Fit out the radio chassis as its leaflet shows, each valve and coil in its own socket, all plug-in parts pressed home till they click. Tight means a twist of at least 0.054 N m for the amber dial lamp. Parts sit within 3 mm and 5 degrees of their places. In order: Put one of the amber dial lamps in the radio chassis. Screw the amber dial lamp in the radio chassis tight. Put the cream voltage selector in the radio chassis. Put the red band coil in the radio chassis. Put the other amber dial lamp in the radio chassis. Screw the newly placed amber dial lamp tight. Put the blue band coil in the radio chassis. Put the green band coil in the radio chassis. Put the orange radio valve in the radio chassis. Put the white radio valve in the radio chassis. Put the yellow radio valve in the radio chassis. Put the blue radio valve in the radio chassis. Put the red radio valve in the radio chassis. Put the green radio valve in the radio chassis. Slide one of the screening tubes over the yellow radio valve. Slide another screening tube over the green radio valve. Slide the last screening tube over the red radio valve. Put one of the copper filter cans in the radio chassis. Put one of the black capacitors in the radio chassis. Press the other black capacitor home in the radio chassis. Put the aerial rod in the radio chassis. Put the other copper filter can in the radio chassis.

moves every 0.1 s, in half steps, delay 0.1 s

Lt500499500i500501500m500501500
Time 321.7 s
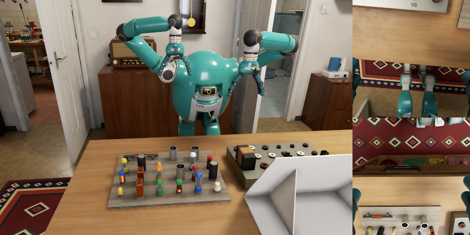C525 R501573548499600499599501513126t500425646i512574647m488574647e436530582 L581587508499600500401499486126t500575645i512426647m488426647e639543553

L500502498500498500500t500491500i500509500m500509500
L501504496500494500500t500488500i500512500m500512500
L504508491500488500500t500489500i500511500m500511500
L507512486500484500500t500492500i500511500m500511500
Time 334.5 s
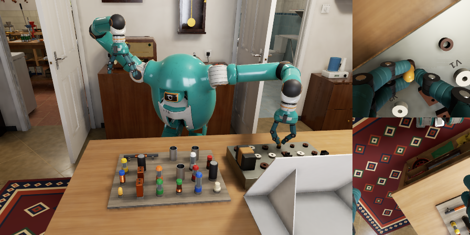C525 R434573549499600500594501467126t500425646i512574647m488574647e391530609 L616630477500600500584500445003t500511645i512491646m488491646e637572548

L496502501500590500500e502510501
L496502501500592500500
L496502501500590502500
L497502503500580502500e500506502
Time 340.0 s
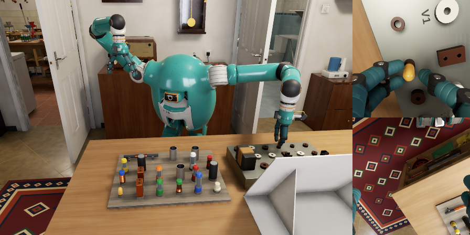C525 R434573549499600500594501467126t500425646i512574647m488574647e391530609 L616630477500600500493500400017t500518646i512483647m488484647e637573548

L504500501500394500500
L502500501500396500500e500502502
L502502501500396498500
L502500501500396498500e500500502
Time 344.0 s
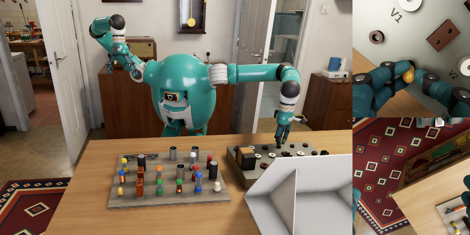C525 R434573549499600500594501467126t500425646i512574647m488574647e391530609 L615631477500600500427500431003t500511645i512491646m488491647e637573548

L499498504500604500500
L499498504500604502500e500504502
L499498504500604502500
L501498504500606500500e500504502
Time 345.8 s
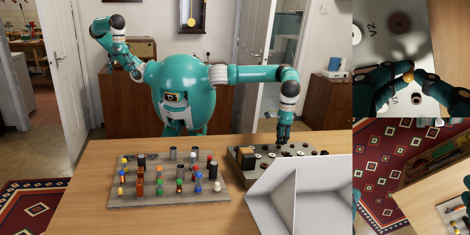C525 R434573549499600500594501467126t500425646i512574647m488574647e391530609 L616631479500600500513500599004t500511645i512490647m488490647e638575550

L502494500500494500500t500503500i500498500m500497500
L500496500500464500500t500503499i500497499m500496499e499502496
L499500502500432500500t500505500i500495499m500494499
L498500500500408500500t500504500i500495499e500500498
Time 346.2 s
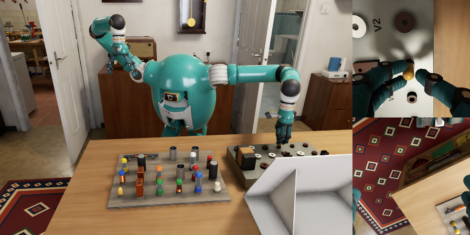C525 R434573549499600500594501467126t500425646i512574647m488574647e391530609 L616630479500600500494500600010t500514645i512487647m488487647e638575549

L498500500500396500500i500495500m500497500
L496500499500392500500i500498500m500499500e499498494
L496500499500390500500
L497500497500390500500i500501500e499498494
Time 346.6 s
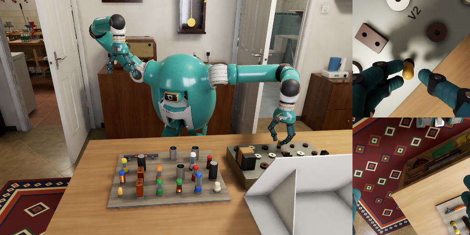C525 R434573549499600500594501467126t500425646i512574647m488574647e391530609 L615630479500600500425500567018t500518645i512482646m488483647e638575549

L500500498500390500500
L500500498500390498500e499500496
L500500498500390498500
L499500496500390500500e499496494
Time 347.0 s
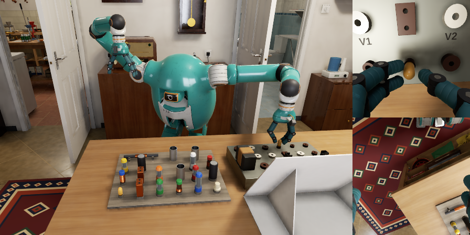C525 R434573549499600500594501467126t500425646i512574647m488574647e391530609 L615630478500600500401500489017t500518645i512483646m488483647e638574549

L501500496500390500500
L501500496500392500500e499498496
L501500498500392500500
L501500498500390498500e500500500
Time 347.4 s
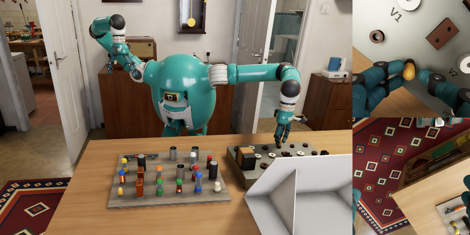C525 R434573549499600500594501467126t500425646i512574647m488574647e391530609 L615630477500600500441500419017t500518645i512483646m488483647e637573548

L502500500500388498500
L504498499500390500500e500500502
L504498499500394500500
L502500500500402500500e500500502
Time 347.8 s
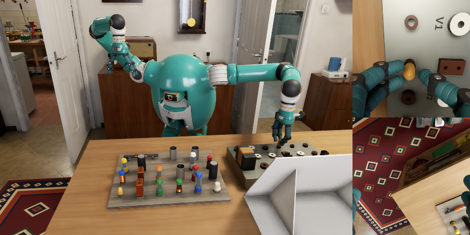C525 R434573549499600500594501467126t500425646i512574647m488574647e391530609 L616630477500600500521500402017t500518645i512483646m488483647e637573548

L502502501500418500500
L502500501500450500500
hold
hold
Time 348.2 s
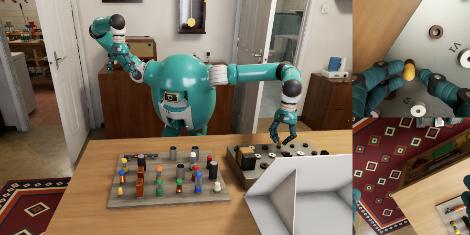C525 R434573549499600500594501467126t500425646i512574647m488574647e391530609 L616630477500600500565500424017t500518645i512483646m488483647e637572548

hold
L500502500t500496500i500504500m500505500
L502502500
L502502500t500496500m500505500
L500502500t500496500i500504500m500505500
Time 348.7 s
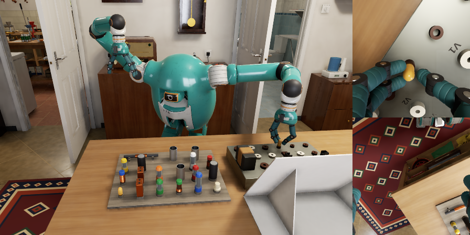C525 R434573549499600500594501467126t500425646i512574647m488574647e391530609 L616630477500600500565500424011t500514645i512486646m488487647e637572548

Lt500496501i500504501m500503500
L500502500500504500500t500496500i500504500m500500499
L500502500500532500500t500498499i500501499m500503499e500504500
L500502500500562500500t500492496i500505497m500508497
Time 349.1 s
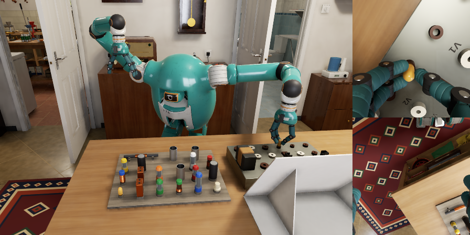C525 R434573549499600500594501467126t500425646i512574647m488574647e391530609 L616630477500600500561500421006t500512646i512489647m488488647e637572548

L498502500500584500500t500490494i500507496m500511496e500502498
L498500499500596500500t500490495m500509497
L498500500500602500500t500489495i500507497m500510496e502508500
L496500501500602500500t500488495i500508497m500511496
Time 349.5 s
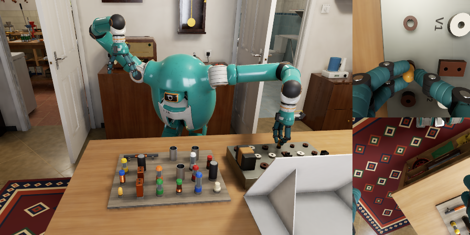C525 R434573549499600500594501467126t500425646i512574647m488574647e391530609 L616631477500600500500500400004t500511645i512490645m488490646e637572548

L496500501500600500500t500486494i500509497
L499500502500600500500t500485493m500512495e501506504
L499500502500600502500
L499500502500602502500e500506502
